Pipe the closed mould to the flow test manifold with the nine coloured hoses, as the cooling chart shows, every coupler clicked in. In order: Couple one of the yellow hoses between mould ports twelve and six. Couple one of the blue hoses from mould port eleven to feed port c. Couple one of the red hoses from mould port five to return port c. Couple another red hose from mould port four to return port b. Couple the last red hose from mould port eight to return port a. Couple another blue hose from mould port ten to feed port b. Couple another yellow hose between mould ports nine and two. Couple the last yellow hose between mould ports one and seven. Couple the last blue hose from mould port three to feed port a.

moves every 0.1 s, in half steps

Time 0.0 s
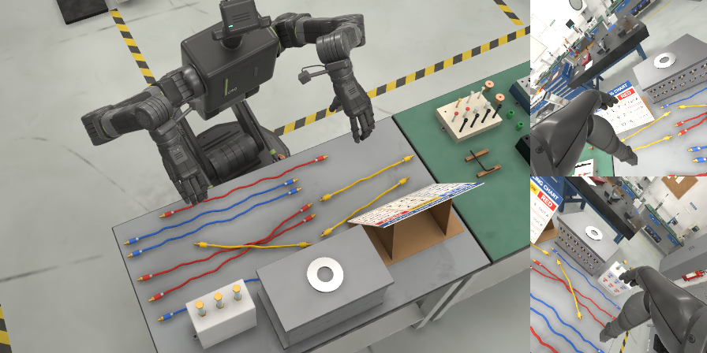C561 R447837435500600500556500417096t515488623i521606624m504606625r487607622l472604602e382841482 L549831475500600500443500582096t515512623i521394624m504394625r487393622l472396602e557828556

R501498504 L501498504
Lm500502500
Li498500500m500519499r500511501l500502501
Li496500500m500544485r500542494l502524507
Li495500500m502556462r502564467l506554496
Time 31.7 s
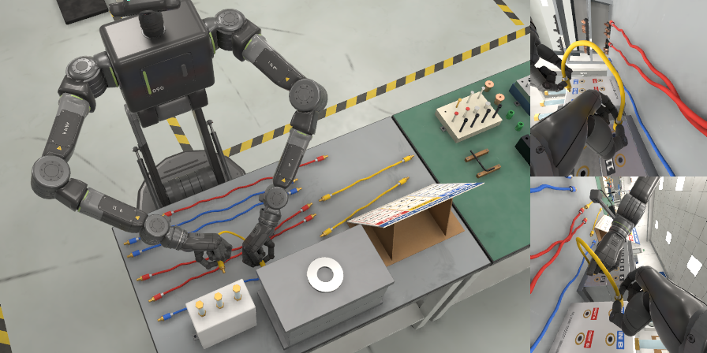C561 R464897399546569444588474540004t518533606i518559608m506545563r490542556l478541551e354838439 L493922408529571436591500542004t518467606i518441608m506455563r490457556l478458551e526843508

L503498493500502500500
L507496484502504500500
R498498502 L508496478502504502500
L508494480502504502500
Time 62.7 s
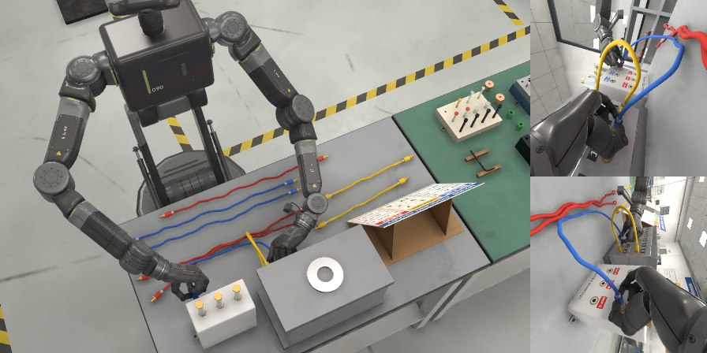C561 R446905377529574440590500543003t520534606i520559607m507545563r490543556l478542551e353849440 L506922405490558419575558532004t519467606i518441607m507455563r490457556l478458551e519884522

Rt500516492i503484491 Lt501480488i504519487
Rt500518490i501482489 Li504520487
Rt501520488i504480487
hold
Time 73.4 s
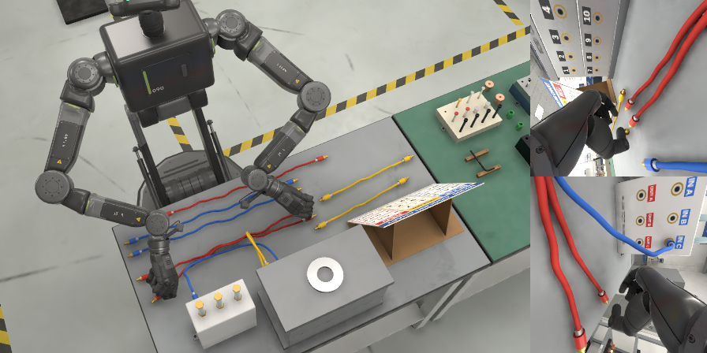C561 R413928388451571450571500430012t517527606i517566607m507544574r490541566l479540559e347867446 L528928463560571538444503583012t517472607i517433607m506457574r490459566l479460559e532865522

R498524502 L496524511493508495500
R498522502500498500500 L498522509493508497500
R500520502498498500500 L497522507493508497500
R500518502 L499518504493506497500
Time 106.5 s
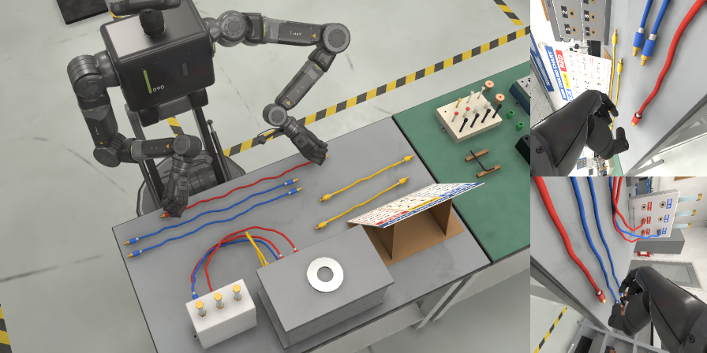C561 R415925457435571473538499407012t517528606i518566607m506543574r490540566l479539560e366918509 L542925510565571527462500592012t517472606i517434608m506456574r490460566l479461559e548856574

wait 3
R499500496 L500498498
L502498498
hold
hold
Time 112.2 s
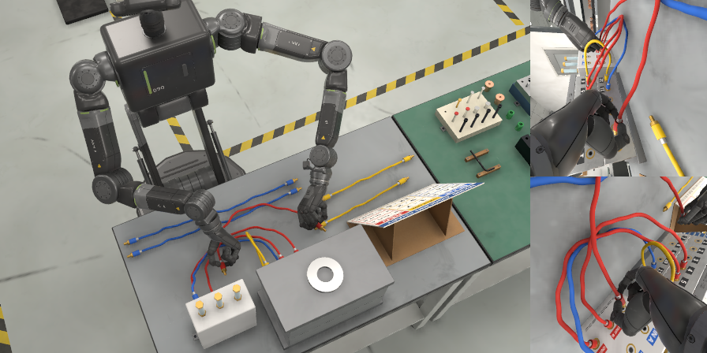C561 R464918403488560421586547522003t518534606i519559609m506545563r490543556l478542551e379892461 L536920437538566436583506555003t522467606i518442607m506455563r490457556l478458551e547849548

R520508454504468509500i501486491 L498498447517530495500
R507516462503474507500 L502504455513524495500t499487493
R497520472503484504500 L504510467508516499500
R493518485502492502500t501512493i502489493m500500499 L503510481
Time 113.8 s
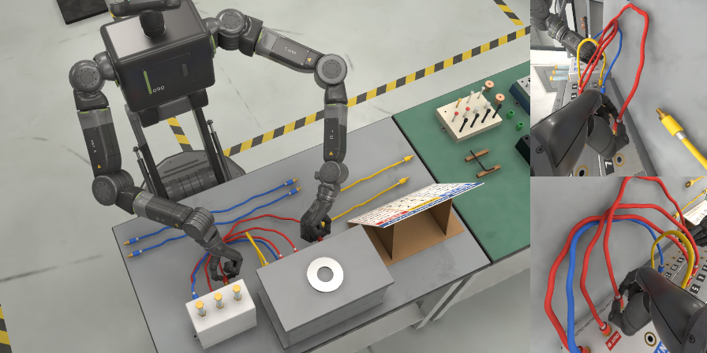C561 R465922395497562422579550537004t520533606i519559608m506545562r489543556l478542550e381887457 L536923428530571436591500542003t521467606i518442608m506455563r490457556l478458551e543851536

R508496480507496503500 L505496481509518502500
R512494475509494504500 L507496474509522504500
R510496480509494504500 L506498477507520505500
R507496484 L503498485505512503500
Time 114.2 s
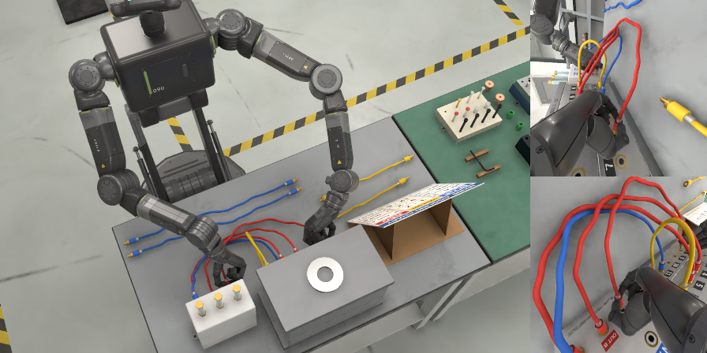C561 R468922391498566425576550542004t520533606i519559608m506545562r489543556l478542550e387882455 L538923423518575437596501529003t521467606i518442608m506455563r490457556l478458551e540853528

R504494489 L502496489
R500496492 L502494491t498487493
R503496493 L500494492
R501498496 L501496494
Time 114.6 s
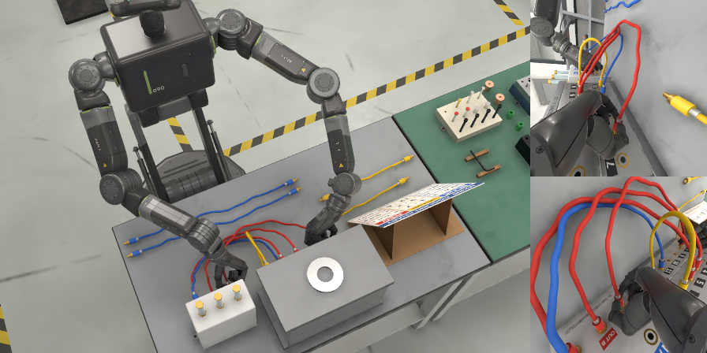C561 R469922389498566425576550543004t520533606i519559608m506545562r489543556l478542550e389881454 L539923422518576437596501528003t520467606i518442608m506455563r490457556l478458551e538854525

hold
hold
hold
R497498496t499509495i501491495m500500501l501500501 L499496496t499481489i504517489
R500498492t499510495 L500494492t499480487i504518487
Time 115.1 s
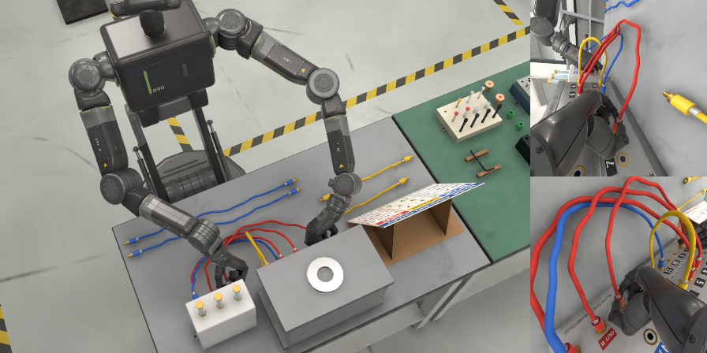C561 R469922389498566425575550543004t520533606i519559608m506545562r489543556l478542550e389880454 L539923421518576437596501528003t520467606i518442608m506455563r490457556l478458551e537854525

R502496487t499511494i501489494 L504494487t499478487i504520487
R503496485t499513493i502488493 L505494485
Rt500515492i503486492
Rt500517491i504484490
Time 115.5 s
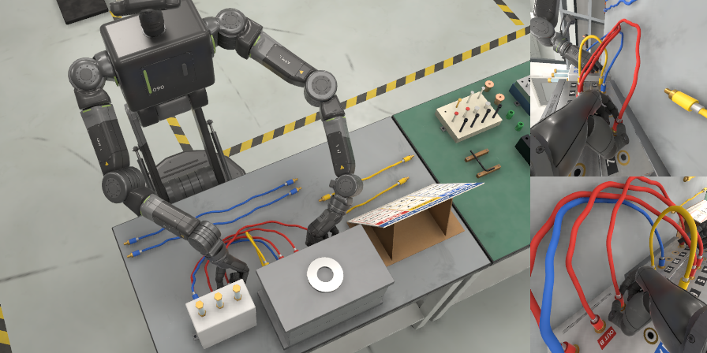C561 R470922388498567425575550543004t520533606i518559608m506545563r489543556l478542551e391879454 L539922420518576437596501528003t521466606i519442608m506455563r490457556l478458551e536855522

Rt500519490i504482489
Rt500521488i504480487
hold
Rt499511495i502489495 L499496494t499489494i502511494
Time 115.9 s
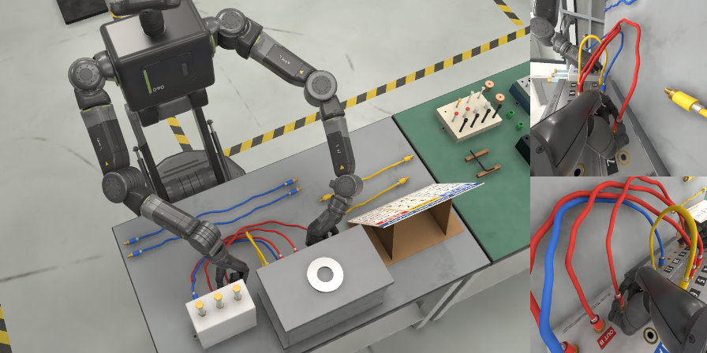C561 R470922387498566425575550543003t521534606i519559608m506545563r489543556l478542551e391879454 L539922420518576437596501528003t521466606i519442608m506455563r490457556l478458551e536855522

R498498498t499500500i499500500 L498496498t499500500i500501500
R496498501t499499500i499501500 L496496501t500501500i500499500
Rt500498500i500502500 L494496503t500502500i499498500
R494498501t500497500i500502500 Lt500502500i500498500
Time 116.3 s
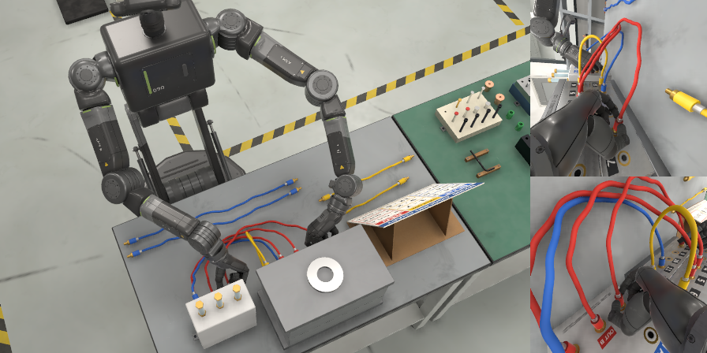C561 R470922387498566425576550543006t520533606i518561608m506545563r489543556l478542551e391879454 L539922420518576437596501528005t521468607i519440608m506455563r490457556l478458551e536854523

R495498505 L497496505498496498500t499503500i499498500
R490500512495504497500 L494498511495488497500
R486502521489506494500 L490502520491478494500
R484504523487506494500t500501500 L488500523489476494500t499499500i500498500m500501505r500502504l500502504
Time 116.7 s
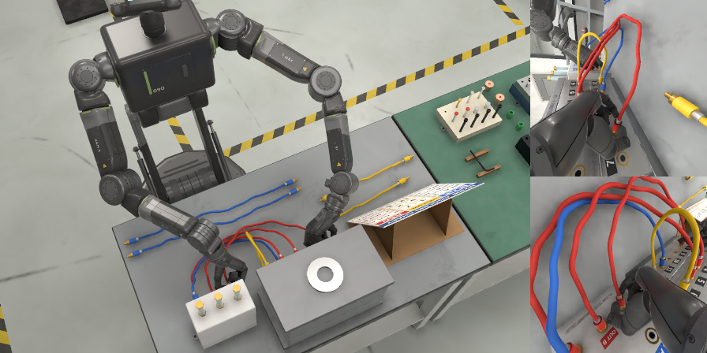C561 R468922389498564423577550539009t520530606i518562608m506545563r489543556l478542551e387882455 L539923422524573436593500536009t520471607i518438608m506455563r490457556l478458551e540853528

R491500516i500501500m500500501r500499501l500500501 Lt498499500m500502507l500501503
Rt499500500m500499505r500498503l500500503 Li499499500m500502508r500502507l501502506
Rt498500500m500500506r501496505l500499503 Lm500500506l501500503
Rm500500506r500498506l501498506 Lt499500500m500499504r500500502l500500503
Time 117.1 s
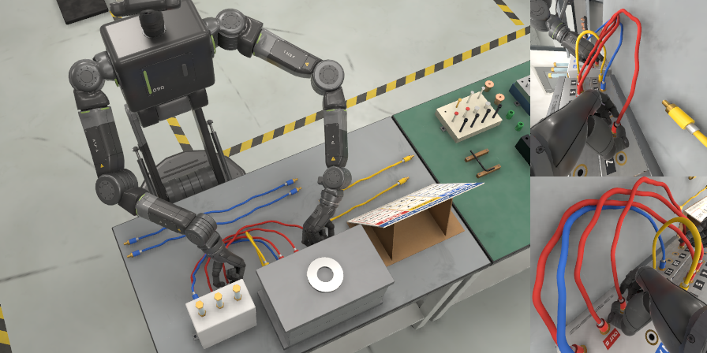C561 R467923391497561421578550536008t520531606i518563608m506544567r490541559l478541553e385885456 L538923423529571436591500542008t518470607i518436608m506457571r490459562l478460556e541853531

Rt498500500m500500506r500499504l501499503 Lm500500502r500500502l500500502
Rm500499505r500499503l500500503 Lm500500502r500500502
R496496503m500500502r500500502l500500502
R496496503m500500502r500500502 L498494502m500499501r500500502l501500501
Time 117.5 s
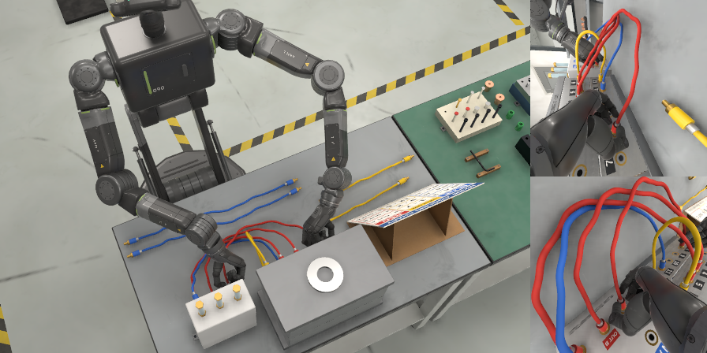C561 R467923391498561421578550537008t518531606i518563608m506544573r490539564l478540557e385885456 L538923423529571436591500541008t518470607i518436608m506457574r490459564l478460558e541853532

Rm500500501
Rr500500502l501500501 L498496502
Lr500501501l500501501
Rl500499501
Rt500502500i500497499 Lt500497500i501503500
Rt499505500i500494499 L496498501t500495500i501505500
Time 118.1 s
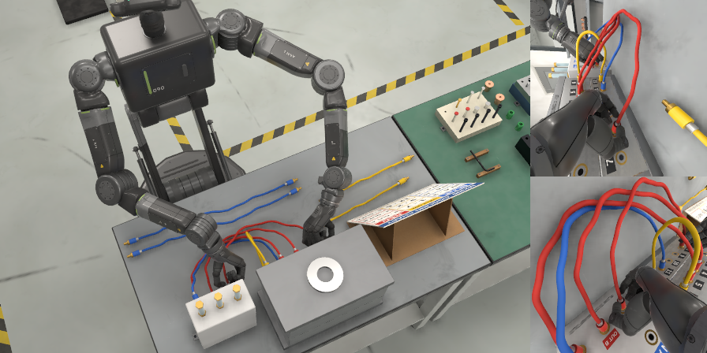C561 R467922391498561421578550537007t518532606i518562608m506544574r490540566l478539560e385885456 L538922424529571436591500541007t518469607i518438608m506456574r490460566l478461560e541852532

L496498501500498500500i501506500
Rt500503500i501495500l501500500 Li500506500
R500496500i500495500 L498496498i501506500
R502496498t500501500 L499494496t500499500i501506500
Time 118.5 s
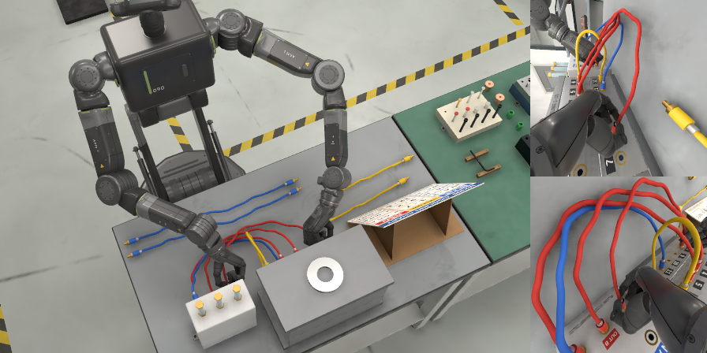C561 R467922391497561421578550537000t517536606i519557608m506544574r490540566l479539560e385885456 L538923423530571436591500542000t518465607i519444609m506456574r490460566l478461560e541852532

R503496493t500502500i500495500 L501494494t500498500i501506499
R504496487t500503500i501495500 L504494487t499497500i500506499
R507494480498500498500t500503500 L508494480t500500499i500502499
R510492476t500501499i501498499 L512492475t500496498i501505497m500500499r500500499l501499499
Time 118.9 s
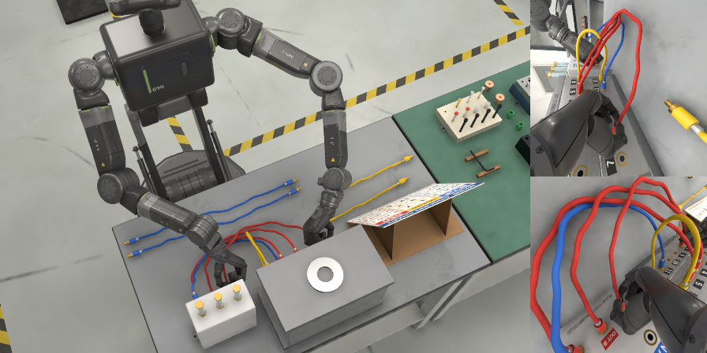C561 R468922390497561421578550536000t518536606i519554608m506544574r490540566l479539560e387884456 L538922422529571436591500542000t518465606i519447608m506456574r490460566l478461560e540853530

R511492472t500506497i501494496m500500498r500501498l500500498 L515492473t500492496i502509495m500500497r500500497l501500497
R508496468t500510496i501491495m500500497r500500497 L515496473t500489495i502510494
R504500469l501500497 L516502475t500490496m500500497r500500497l501500497
R505500471t500509497m500500497r500500497 L512502475m500500497r500500497l501499497
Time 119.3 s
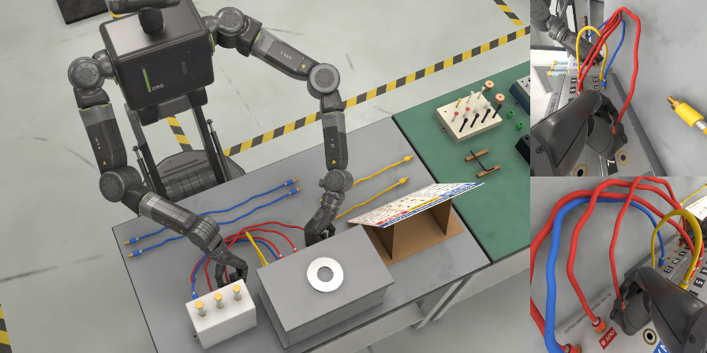C561 R469922389498561421578550537000t519537604i519553606m506544571r490540563l479539557e389882456 L539922421529571436591500541000t519464604i519447606m506456571r490460563l479461557e539854528

R506496479m500500497r500500497l501501497 L511494482i502510496m500500497
R502496487m500500497r500500497 L506494489m500500497r500500497l500500498
R498496498m500500497r500500497l500500498 L502496500m500500497r500499497l500500498
R493498505m500500497r500500497l500500498 L497496507m500500497l500500498
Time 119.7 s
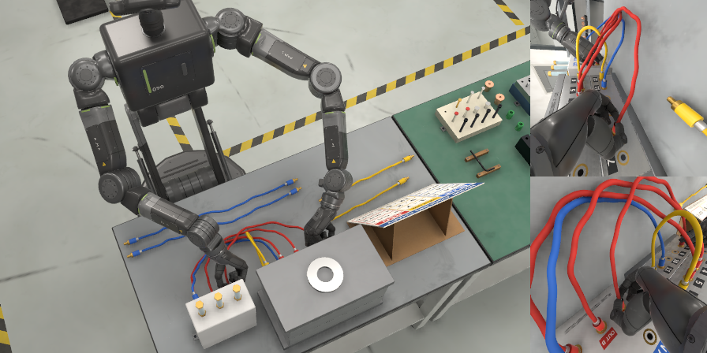C561 R469922389498561421579550536000t519536605i519553607m506544567r490540560l479540554e388883456 L539922421529571436591500542000t518465605i519447607m506456567r490460559l479460554e540853529

R492498510m500500497l500500498 L494496511i502510495m500500497r500499497l500499498
R493496507t500510496m500500497r500501498l500501498 Lm500500497l500499498
Rt500508497i501493496m500500497r500501498l500501498 Lr500499498
R495496505t500505498i501495498m500501498 Lt500493497i502508496m500499498l500499499
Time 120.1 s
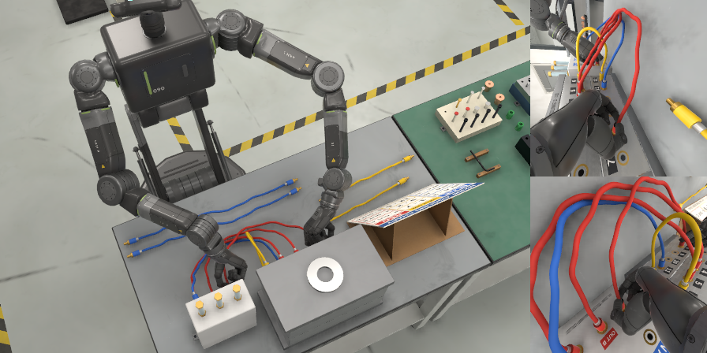C561 R469922390498561421579550536000t518536606i519554608m506544564r490540557l479541552e386884456 L539922422530571436591500542000t518465606i519447608m506456564r490459557l478459551e541852530

Rt500504498m500501498r500501499l500501499 Lt500495498i501505497r500499499
Rt500505498m500501499 Li501506497r500499499
Rt500507497i501494496r499502499 L497498505t500493497i499507496r499498499
R496498503t500505497i501495497m500500501r499501500 L496498503t500495498i500505497m500500501r499499500
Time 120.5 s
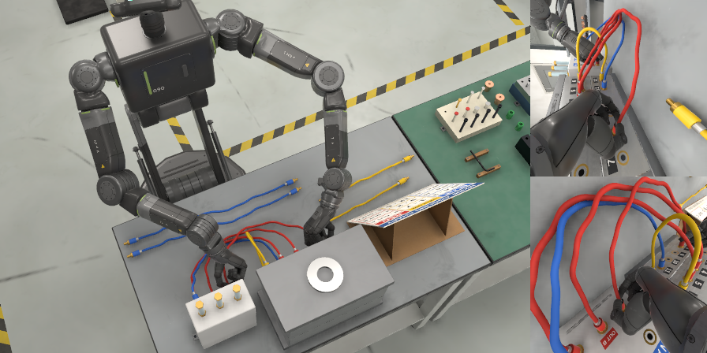C561 R468922390498561421579550536000t518536606i519554608m506545562r490542556l478541551e386884456 L539922422530571436591500542000t518465606i519447608m506455563r490457556l478459551e541852531

R498498500t500500499i500502499m500499505r500500503l500499501 L498498500t499500499i499498498m500501505r500501504l500501501
R500496500t500494500i499509499m500500507r500498508l501498506 Lt499505500i499490499m500501509r500502509l501502506
Rt499491502i498512500m500500508l501498507 L498496502t499508502i498488500m500501506r500501506l501502507
R502486510t499491502i498511500m500500506 L494484509t500508502i499489500r500501503l501501506
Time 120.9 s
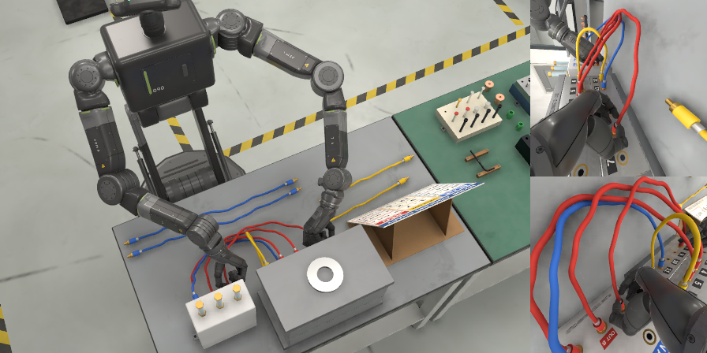C561 R469922390498561421579550536009t518530607i518563608m506545570r490540564l479539557e386884456 L539922422530571436591500542009t517471607i518437608m506456570r490459563l479461557e541852531

R506468521t499496500i499505500m500500502r500500502l500500504 L488466523498500500500t500504500i499495500m500500502r500500502l500500504
R509450535500508498500t500499499m500500502r500500502l500500502 L482456534494494501500t500500499m500500504l500500502
R508438545497520493500m500499502 L479460541488482502500t500499499r500500502
R492442552496530489500 L478470545482472503500r500500502
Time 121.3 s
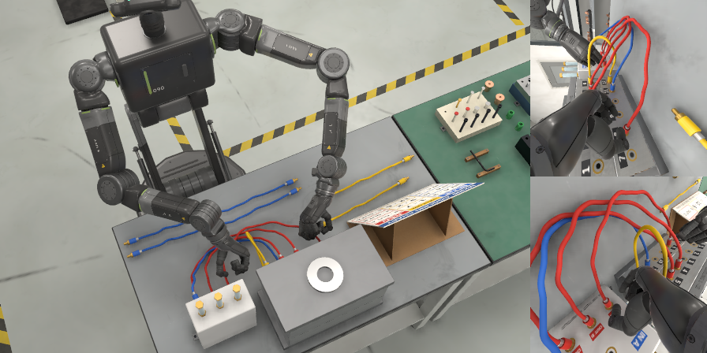C561 R470912397493560420583548529013t517528607i517567608m506544573r490540566l479539560e386884456 L536915429534568435587503549012t517472607i517434608m506457574r490459565l479461560e545846538

R465460551495536487500 L478482547481466506500
R439480544495538487500 L476490547482464503500
R426496538495540487500 L476496545482464501500
R421504533495540487500 L476500545484464501500e503506518
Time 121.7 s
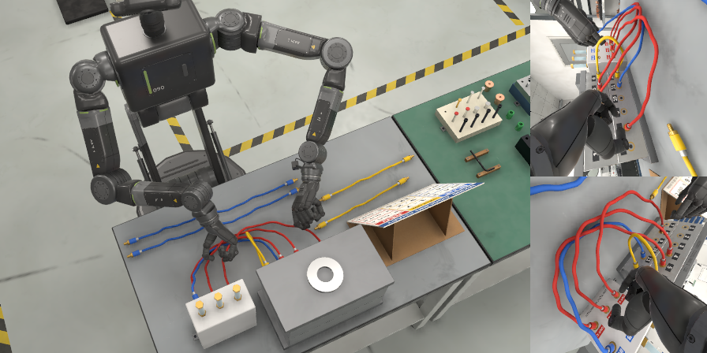C561 R458909406478559422592540505013t517527607i517567608m506543574r490540566l479539560e379891460 L532913438548560437572513568012t517472606i517434608m506457574r490459566l479461560e548844546

R421510533494540489500 L481506548486462501500e503510516
R423508533494538489500 L479504549486460499500
R420508531493540487500 L479506549487460498500
R420508531495540487500 L479506549491460498500
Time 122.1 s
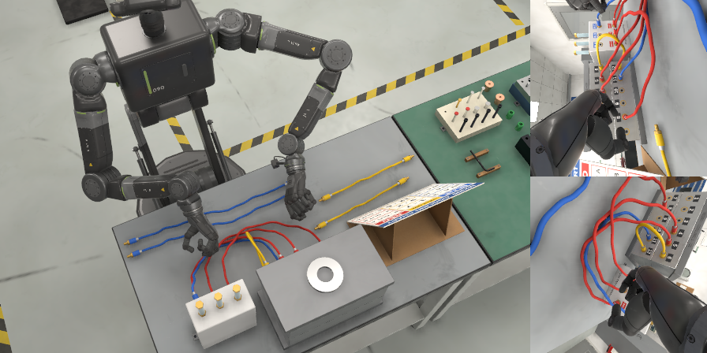C561 R442911412463559428593531478013t517527607i517567608m506543574r490540566l479539560e369899467 L529914448564555447552520583012t517472606i517434608m506457574r490459566l479461560e548847548

R420508531495538487500 L479504549495460497500
R420508531496538489500 L477506551497458496500
R420508531494540489500 L477506553500458498500e486528468
R420508531494540489500 L477506551502458500500e485526464
